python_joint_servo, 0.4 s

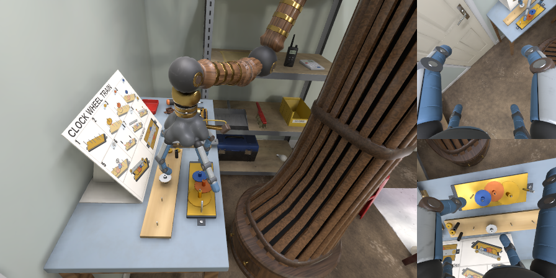R joints 6 16 -36 91 9 -104 14, 592 -21 105, 0 0 -100, 95 30 0, 116, tips 0 -74 179, 146 0 158, 0 63 179, -146 0 157. L joints 101 50 -46 132 84 -115 86, 427 566 582, 49 -16 -86, -27 -96 2, 195, tips 0 110 179, 110 0 179, 0 -110 179, -110 0 179. Torso joints 575. Camera 720 447 575, -31 -73 -61, -94 35 6
right.servo_j([0.100, 0.275, -0.632, 1.589, 0.161, -1.807, 0.245])
right.gripper.move(0.116)
right.move_thumb(0.000, -0.074, 0.179)
right.move_index(0.146, 0.000, 0.158)
right.move_middle(0.000, 0.063, 0.179)
right.move_ring(-0.146, 0.000, 0.157)
left.servo_j([1.758, 0.880, -0.799, 2.308, 1.458, -2.004, 1.510])
left.gripper.move(0.195)
left.move_thumb(0.000, 0.110, 0.179)
left.move_index(0.110, 0.000, 0.179)
left.move_middle(0.000, -0.110, 0.179)
left.move_ring(-0.110, 0.000, 0.179)
torso.move(0.575)

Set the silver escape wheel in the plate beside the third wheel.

right.servo_j([0.087, 0.306, -0.614, 1.539, 0.175, -1.790, 0.294])
right.gripper.move(0.082)
right.move_thumb(0.000, -0.056, 0.179)
right.move_middle(0.000, 0.043, 0.175)
